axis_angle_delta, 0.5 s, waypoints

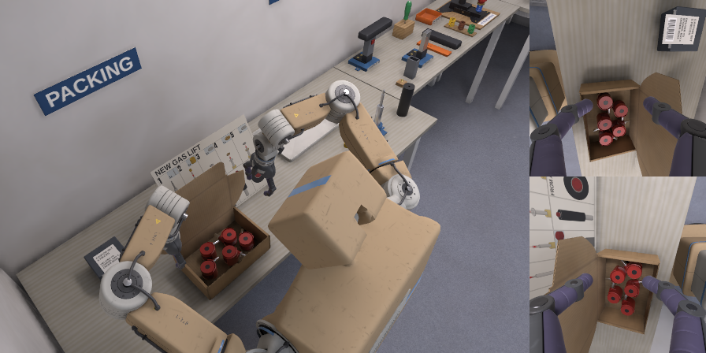R 434 -198 271, 24 -2 -97, -97 8 -24, 60, tips 0 -39 146, 0 38 146. L 462 154 272, 25 -2 -97, 97 -8 25, 62, tips 0 40 146, 0 -39 147. Base. Camera -166 434 1276, 45 -50 -74, -77 -64 -4

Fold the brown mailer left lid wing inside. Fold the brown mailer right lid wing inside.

right position: 1.9 -0.4 -0.1; rotation: -0.15 0.30 -0.94 0.3; gripper: 3.2; thumb: 0.0 1.5 0.0; index: 0.0 -1.5 0.0
left position: 2.0 -0.5 -0.1; rotation: -0.05 0.44 -0.89 0.2; gripper: 3.4; thumb: 0.0 -1.6 0.0; index: 0.0 1.5 0.0
base: 0.0 0.0 0.0
